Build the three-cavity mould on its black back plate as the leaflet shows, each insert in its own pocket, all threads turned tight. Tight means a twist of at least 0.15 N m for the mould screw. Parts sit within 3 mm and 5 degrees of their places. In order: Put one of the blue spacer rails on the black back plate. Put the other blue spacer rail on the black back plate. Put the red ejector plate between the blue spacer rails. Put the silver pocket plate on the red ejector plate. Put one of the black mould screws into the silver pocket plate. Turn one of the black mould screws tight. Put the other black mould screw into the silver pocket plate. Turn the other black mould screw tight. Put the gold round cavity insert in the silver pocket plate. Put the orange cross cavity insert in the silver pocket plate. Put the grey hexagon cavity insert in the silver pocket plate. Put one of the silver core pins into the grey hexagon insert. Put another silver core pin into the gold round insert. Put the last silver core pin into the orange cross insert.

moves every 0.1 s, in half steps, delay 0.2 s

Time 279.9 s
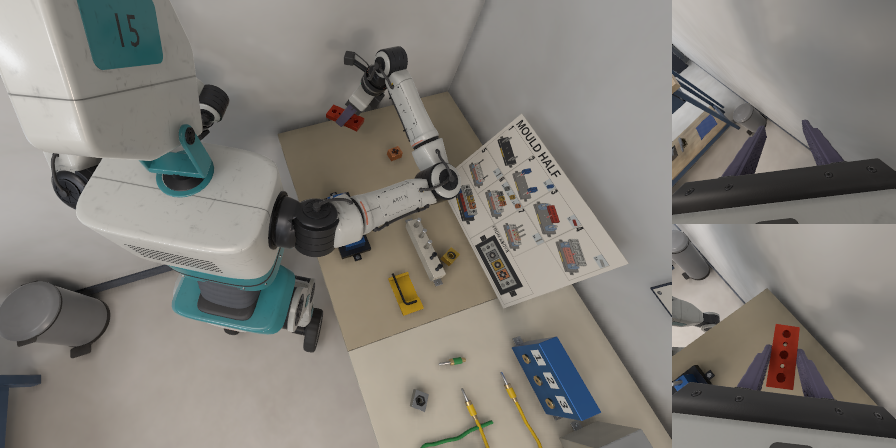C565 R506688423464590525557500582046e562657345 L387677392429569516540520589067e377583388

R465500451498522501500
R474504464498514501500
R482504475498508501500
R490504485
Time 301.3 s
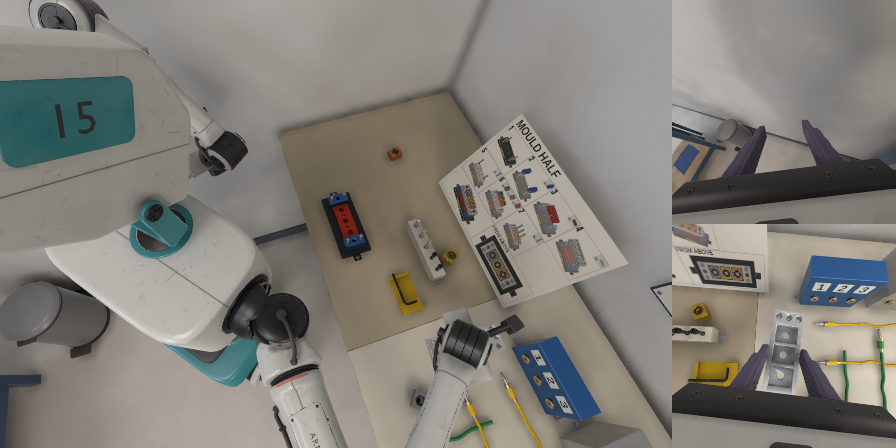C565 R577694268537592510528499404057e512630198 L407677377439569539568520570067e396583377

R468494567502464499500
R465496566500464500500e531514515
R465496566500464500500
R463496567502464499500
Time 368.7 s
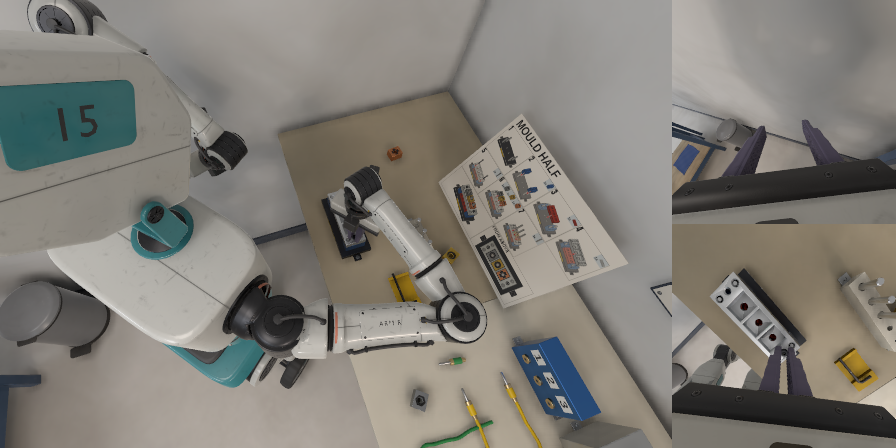C565 R516704334500600500585500447011e556647271 L407677377439569539568520570067e395584376

R501500502501502497500
R501500502501504497500
hold
R501500502500504500500
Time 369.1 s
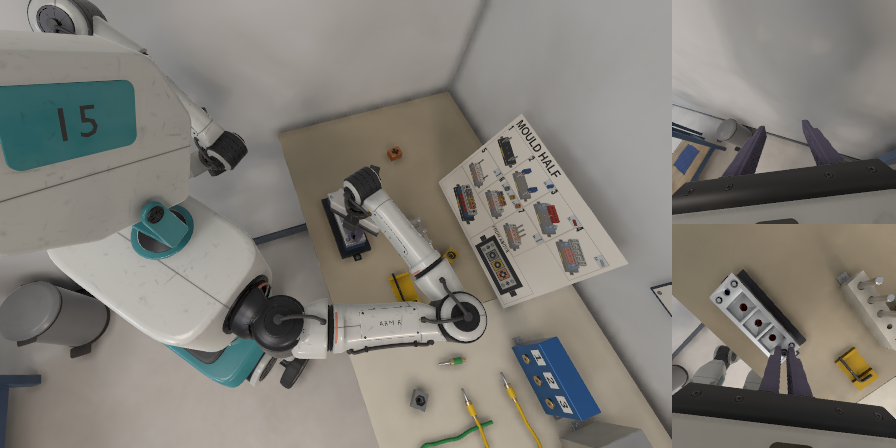C565 R516704334501600500584499446011e556647272 L407677377439569539568520570067e395584376

hold
hold
R501500502500502500500
R501500502500504500500
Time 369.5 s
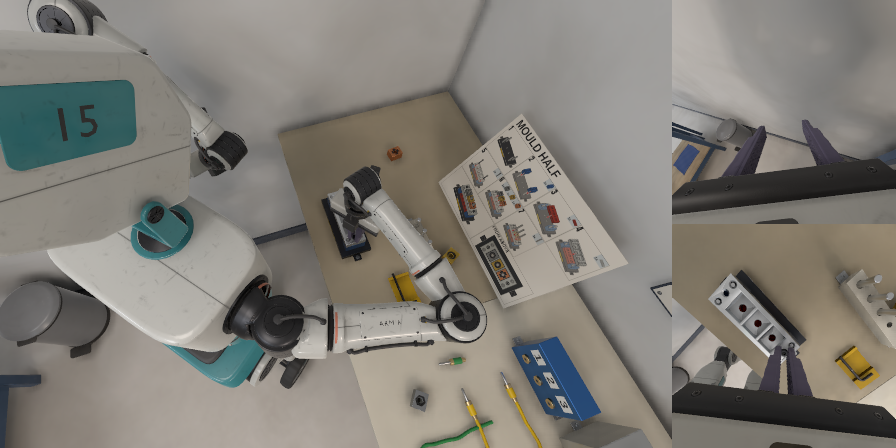C565 R516704334501600500584499445011e556647272 L407677377439569539568520570067e395584376

hold
hold
hold
R501500502502502499500
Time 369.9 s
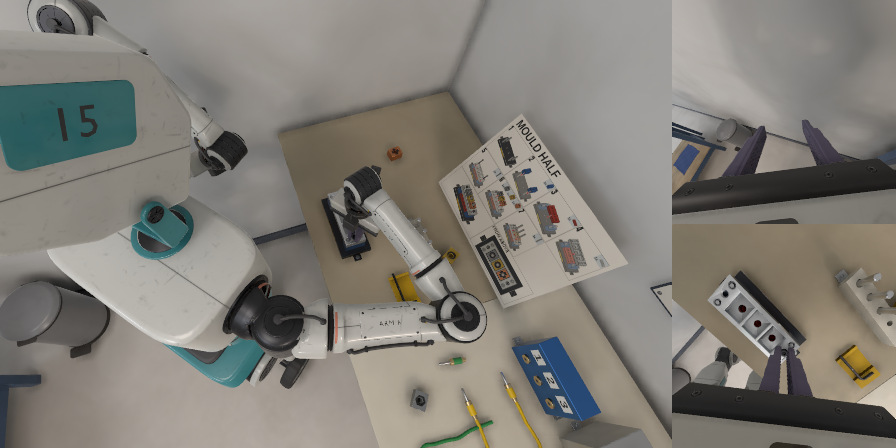C565 R516704334500600500583499444011e556647272 L407677377439569539568520570067e395584376

R501500502502504499500
hold
R501500502500504500500
hold
hold
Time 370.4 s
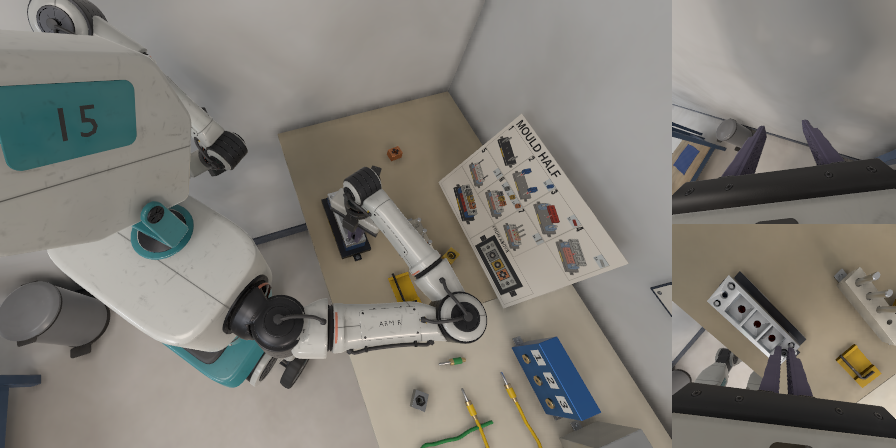C565 R516704334501600500582499443011e556647271 L407677377439569539568520570067e395584376

R501500502500502500500
R501500502500504500500
hold
hold
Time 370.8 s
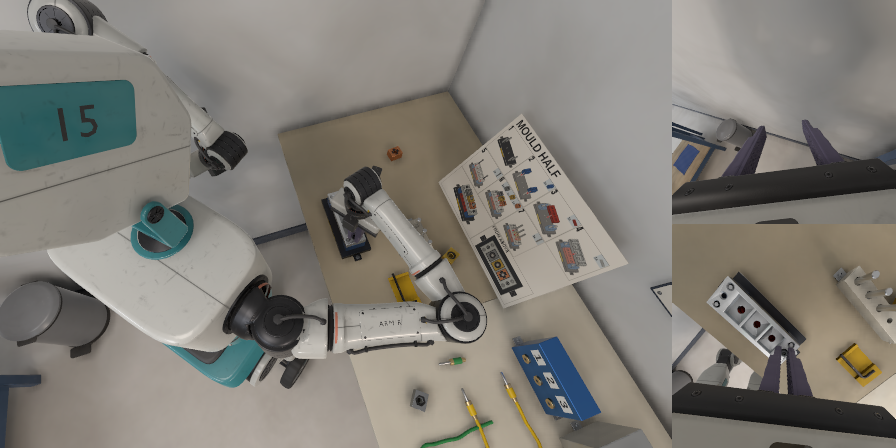C565 R516704334500600500581500441011e556647271 L407677377439569539568520570067e395584376

hold
R501500502502504499500
hold
hold
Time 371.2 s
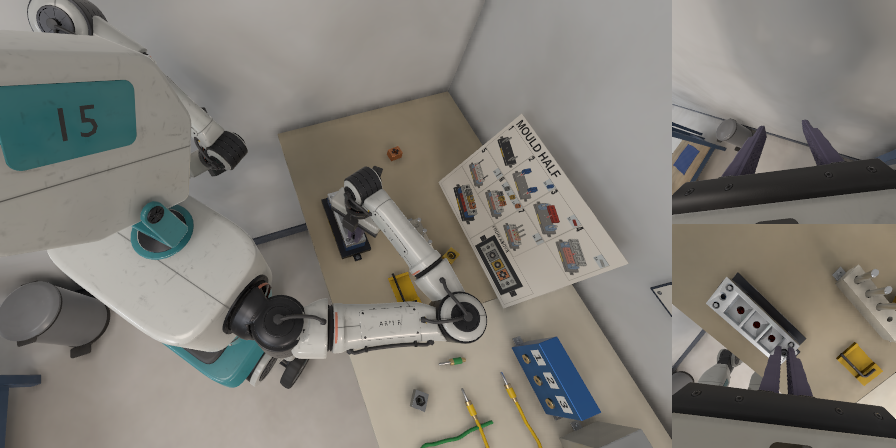C565 R516704334500600500580500440011e556647271 L407677377439569539568520570067e395584376

R501500502500502500500
hold
R501500502500504500500
hold
hold
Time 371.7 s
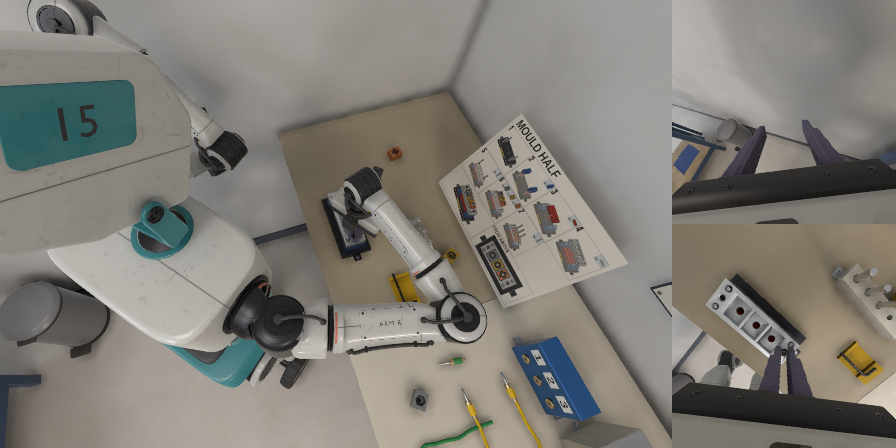C565 R516704334500600500579500439011e556647271 L407677377439569539568520570067e395584376

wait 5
R501500502500502500500
hold
R501500502501504497500
hold
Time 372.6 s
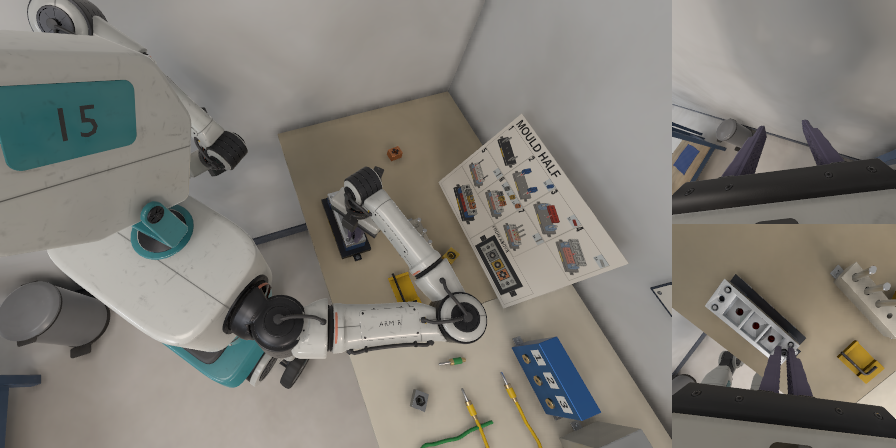C565 R516704334500600500579500438011e556647271 L407677377439569539568520570067e395584376

R501500502500502500500
R501500502500502500500
R501500502500504500500
hold
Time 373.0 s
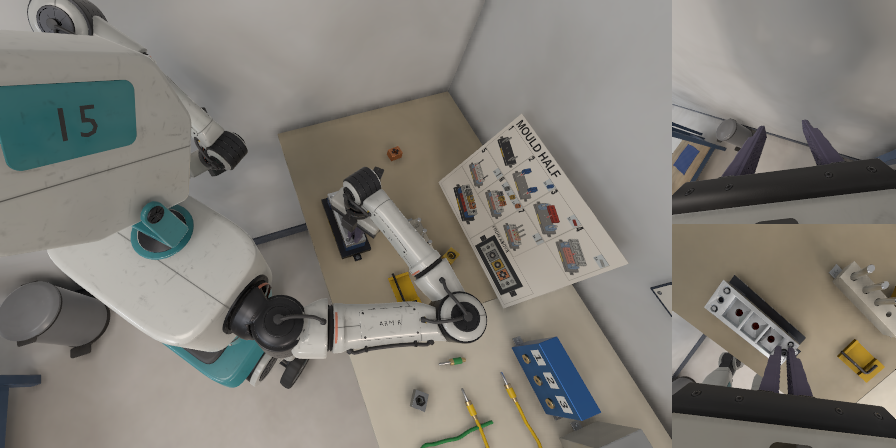C565 R516704334501600500578500437011e556647271 L407677377439569539568520570067e395584376

hold
hold
R501500502500502500500
R501500502500504500500
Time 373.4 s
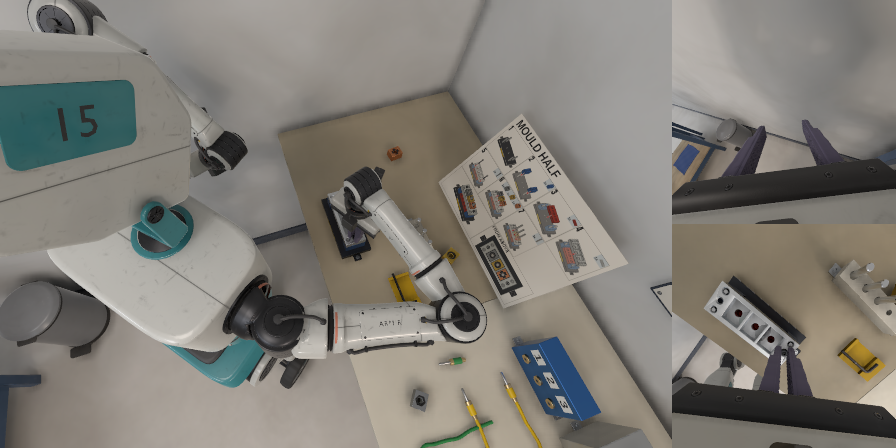C565 R516704334500600500577500436011e556647271 L407677377439569539568520570067e395584376

hold
hold
hold
R501500502502504499500
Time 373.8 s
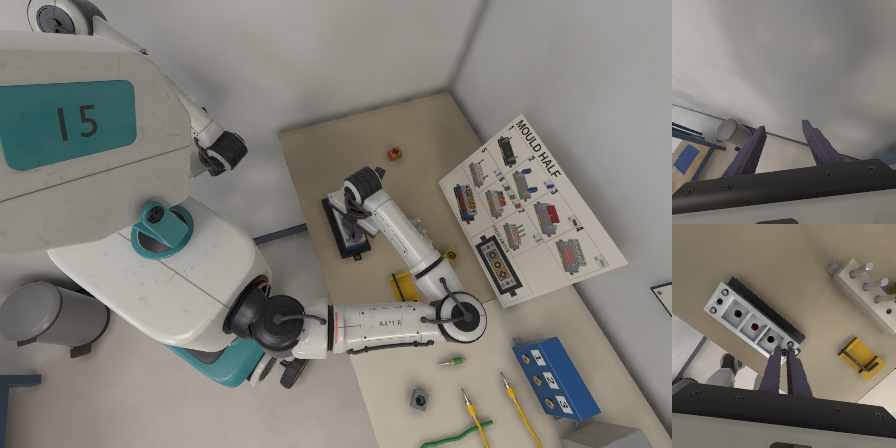C565 R516704334500600500576500435011e556647271 L407677377439569539568520570067e395584376

hold
hold
R501500502500502500500
hold
R501500502500504500500
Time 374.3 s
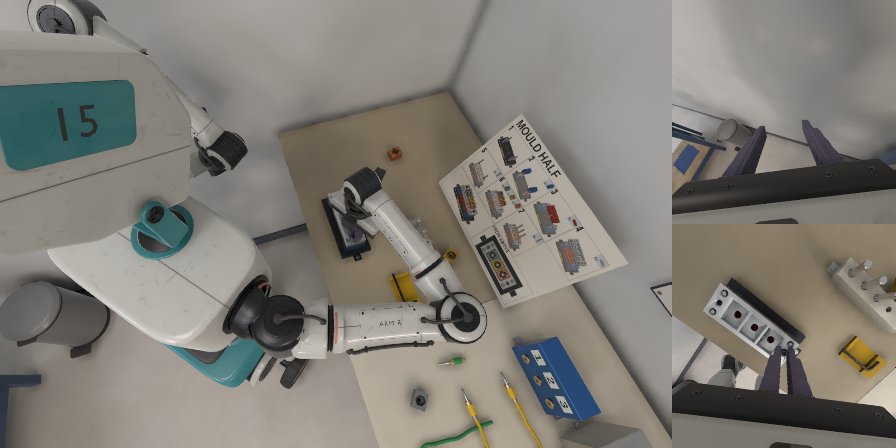C565 R516704334500600500575500434011e556647271 L407677377439569539568520570067e395584376

hold
hold
hold
R501500502500504500500
hold
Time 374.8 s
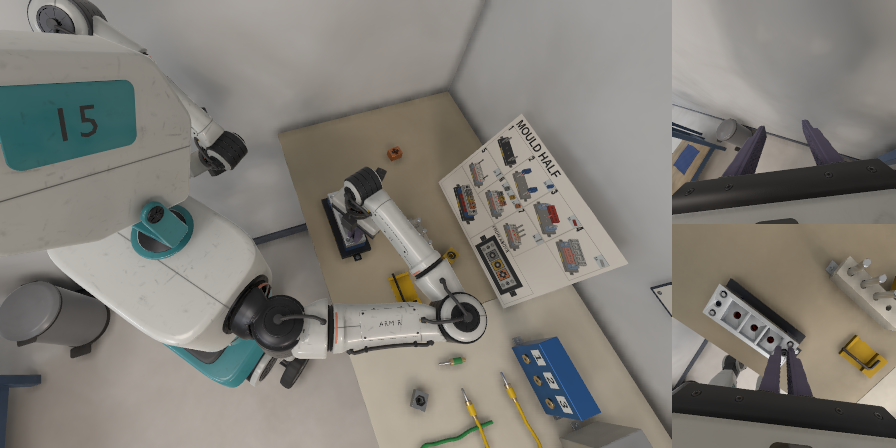C565 R516704334500600500574500432011e556647271 L407677377439569539568520570067e395584376

hold
R501500502501502497500
hold
R501500502500504500500
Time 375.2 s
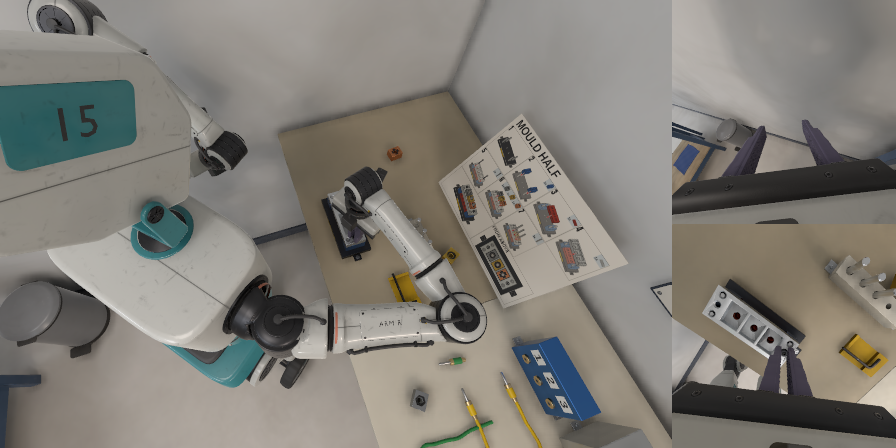C565 R516704334501600500573500432011e556647271 L407677377439569539568520570067e395584376

hold
hold
hold
R501500502500504500500
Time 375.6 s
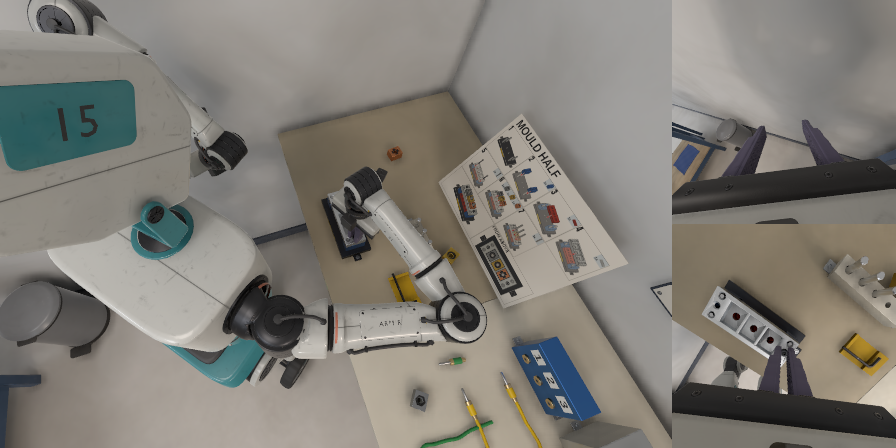C565 R516704334500600500572500431011e556647271 L407677377439569539568520570067e395584376

hold
hold
hold
R501500502502504499500
hold
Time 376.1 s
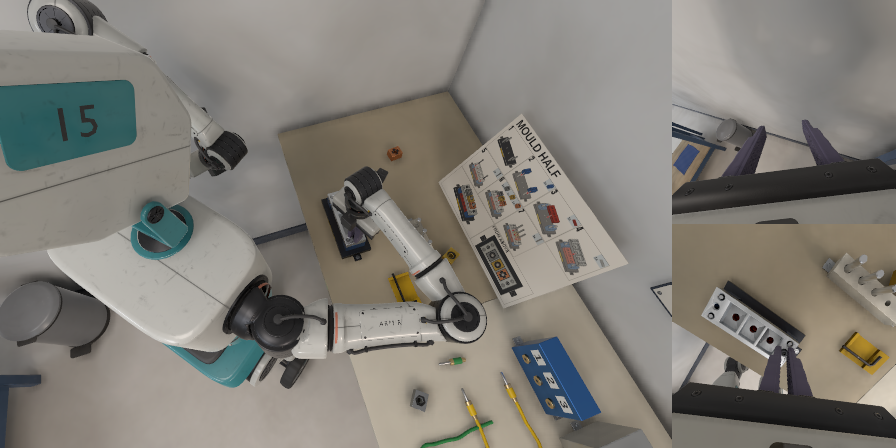C565 R516704334500600500571500429011e556647271 L407677377439569539568520570067e395584376

hold
R501500502500502500500
hold
R501500502500504500500
hold
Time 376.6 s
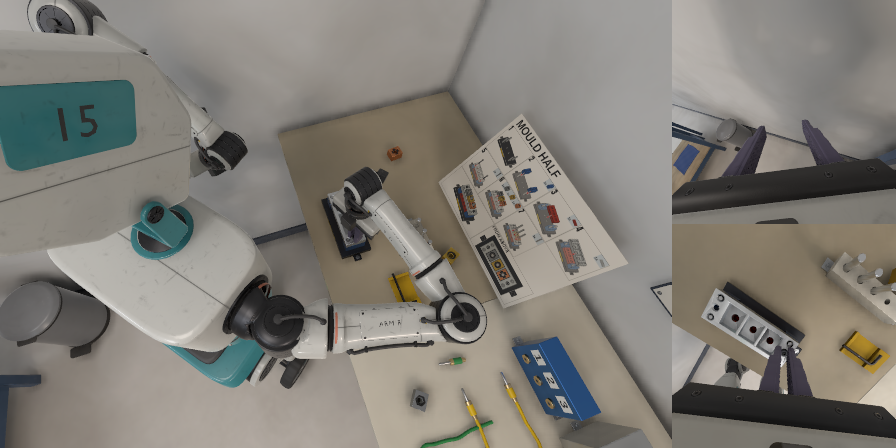C565 R516704334500600500570500428011e556647271 L407677377439569539568520570067e395584376

hold
R501500502499500498500
hold
R501500502500498500500
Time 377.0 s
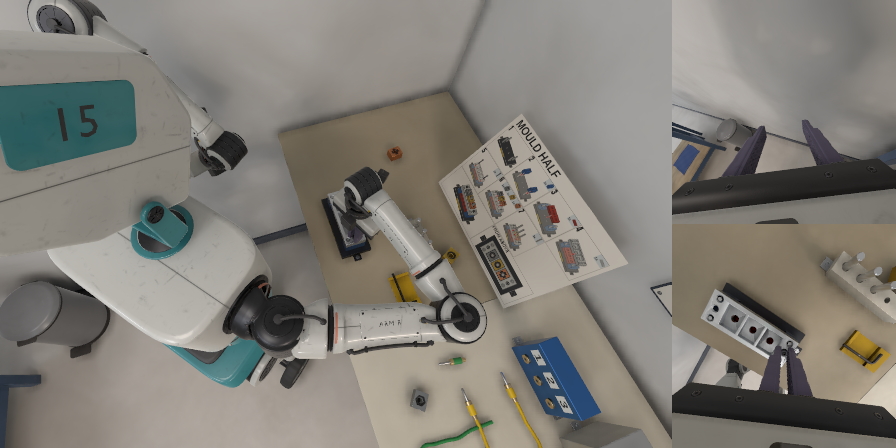C565 R516704334500600500569500428011e556647272 L407677377439569539568520570067e395584376

hold
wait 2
R501500502502502499500
hold
hold
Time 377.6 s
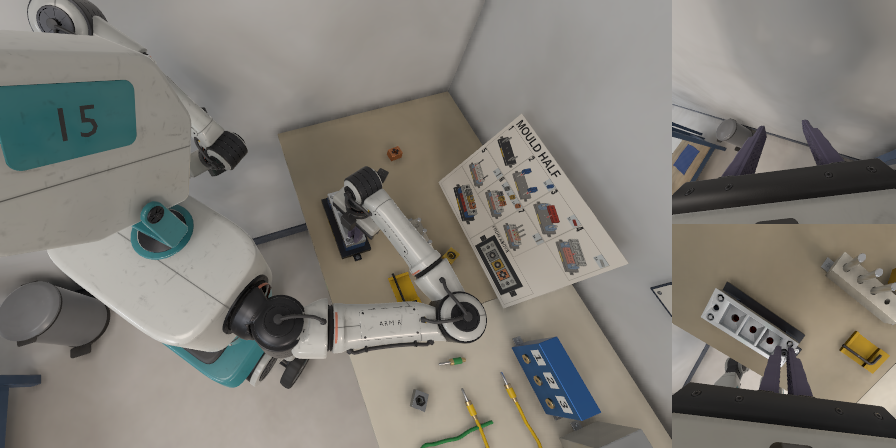C565 R516704334500600500570500428011e556647271 L407677377439569539568520570067e395584376

R501500502500502500500
hold
R501500502500504500500
hold
hold
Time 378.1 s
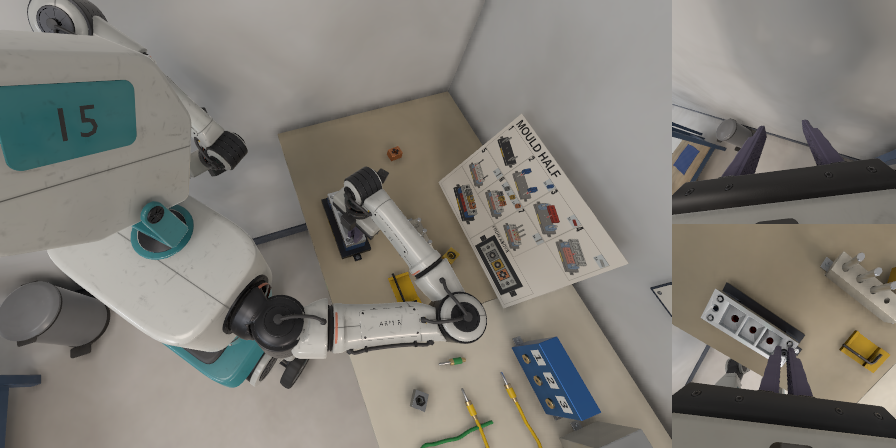C565 R516704334500600500569500428011e556647271 L407677377439569539568520570067e395584376

hold
R501500502502502499500
hold
R501500502500504500500
hold
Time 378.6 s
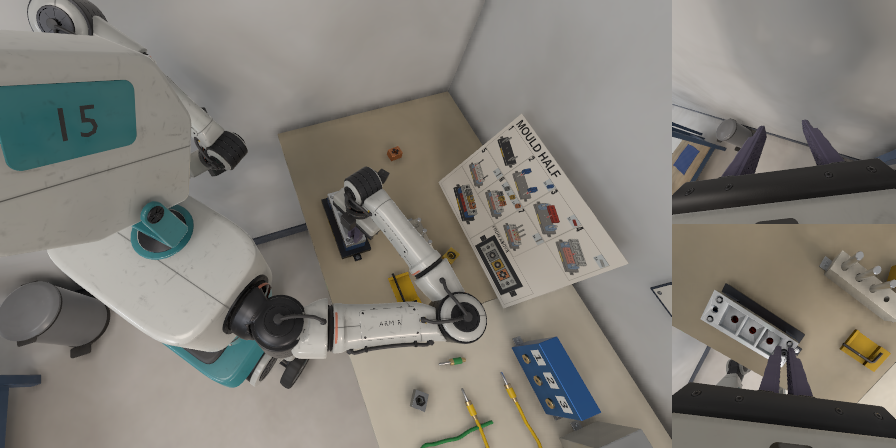C565 R516704334500600500568500427011e556647271 L407677377439569539568520570067e395584376

hold
hold
R501500502499504498500
hold
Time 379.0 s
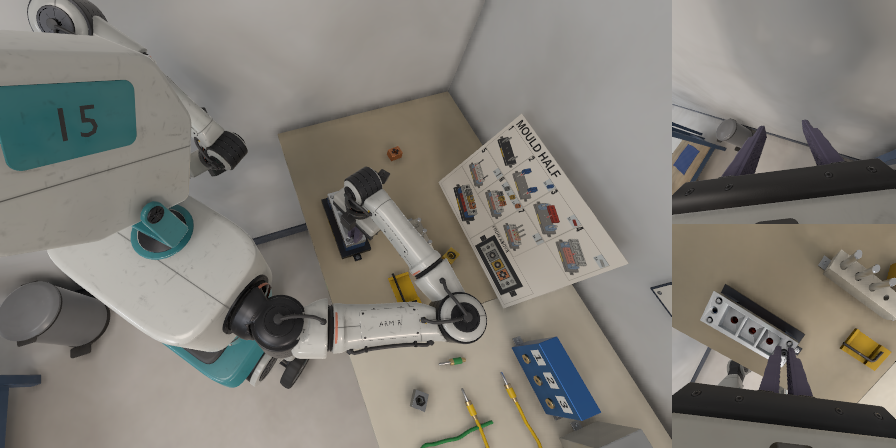C565 R516704334500600500567500426011e556647271 L407677377439569539568520570067e395584376

hold
R501500502502502499500
hold
R501500502500502500500
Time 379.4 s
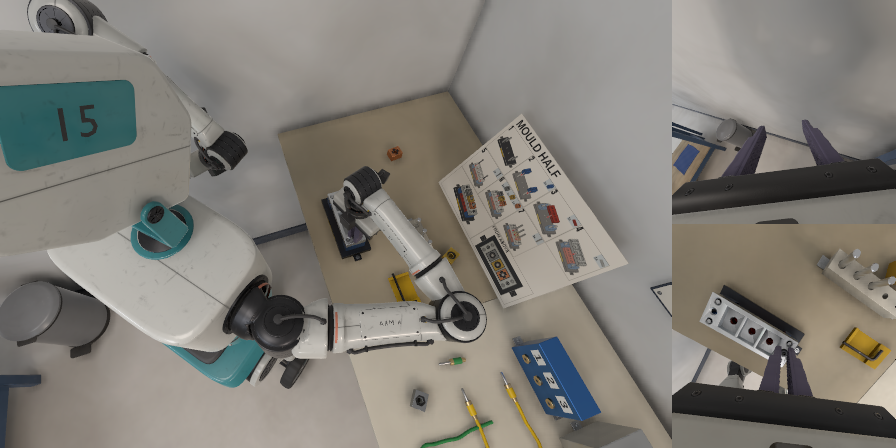C565 R516704334501600500566499425011e556647272 L407677377439569539568520570067e395584376

R501500502500504500500
hold
hold
hold
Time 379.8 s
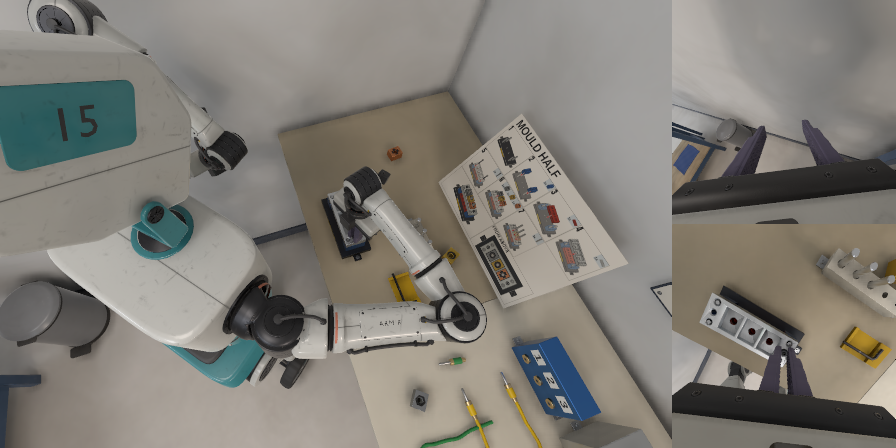C565 R516704334501600500565499424011e556647272 L407677377439569539568520570067e395584376

R501500502500502500500
R501500502500504500500
hold
hold
hold
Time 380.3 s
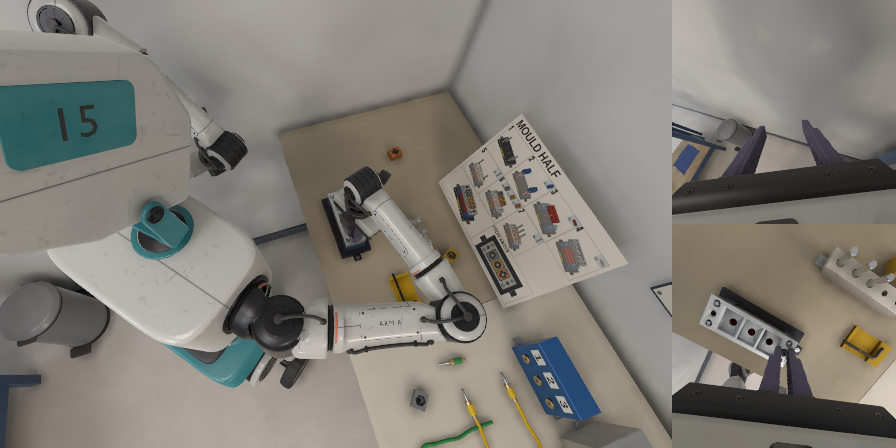C565 R516704334500600500564499423011e556647272 L407677377439569539568520570067e395584376

R501500502502502499500
R501500502502504499500
hold
hold
R501500502500502500500
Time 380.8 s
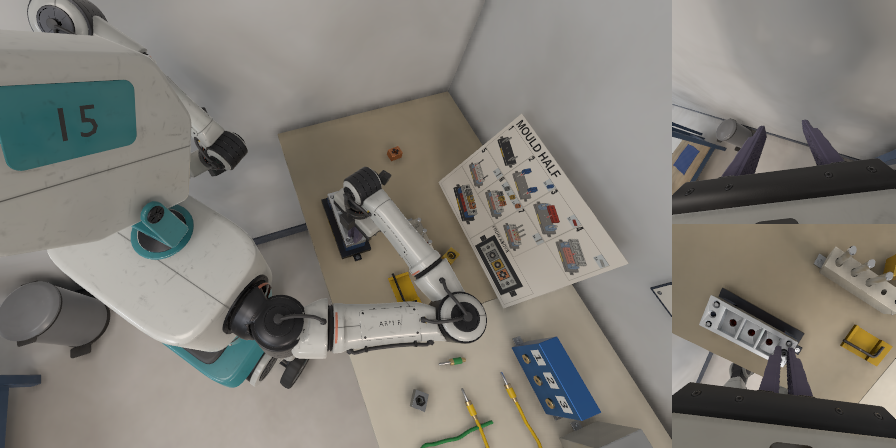C565 R516704334501600500563500422011e556647271 L407677377439569539568520570067e395584376

hold
R501500502500504500500
hold
hold
hold
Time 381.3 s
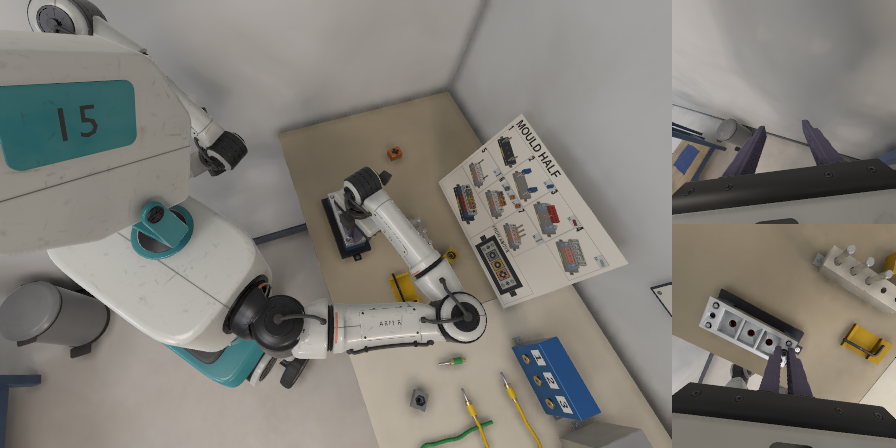C565 R516704334500600500562500421011e556647271 L407677377439569539568520570067e395584376

R501500502500502500500
hold
R501500502500502500500
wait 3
R501500502500498500500
R501500502500496500500
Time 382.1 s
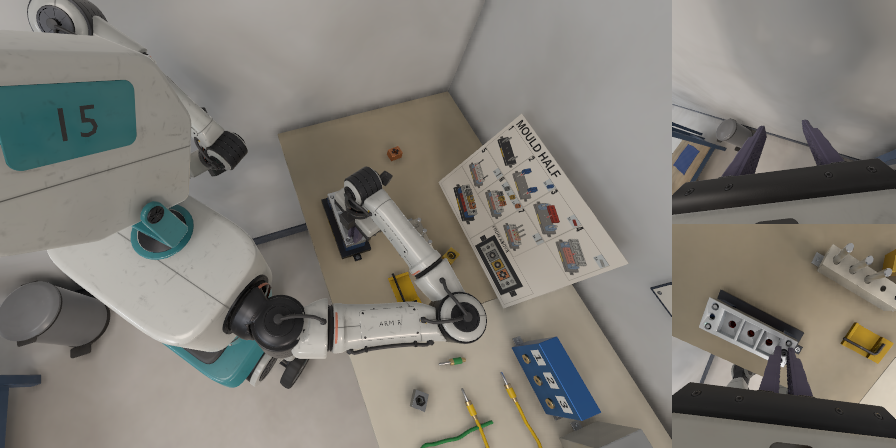C565 R516704334500600500561500421011e556647271 L407677377439569539568520570067e395584376

R501500502502496499500
hold
hold
R500500500500502500500
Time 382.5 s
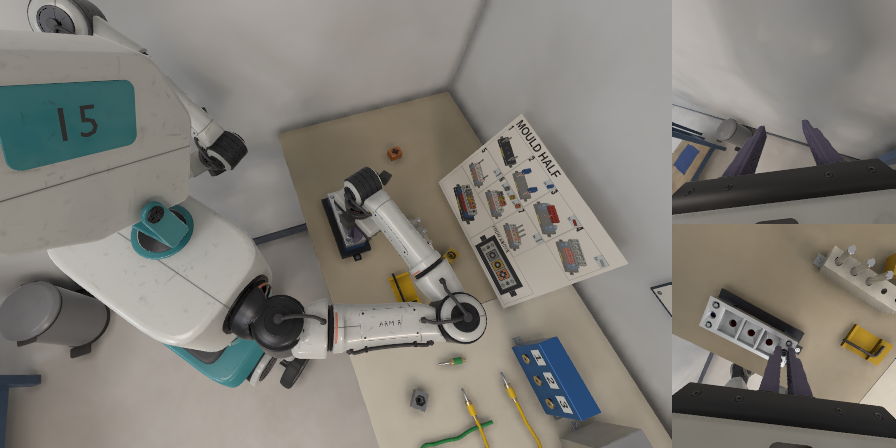C565 R516704334500600500563500422011e556647271 L407677377439569539568520570067e395584376

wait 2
R500500500500502500500
hold
R500500500499502498500
hold
R500500500500502500500
hold
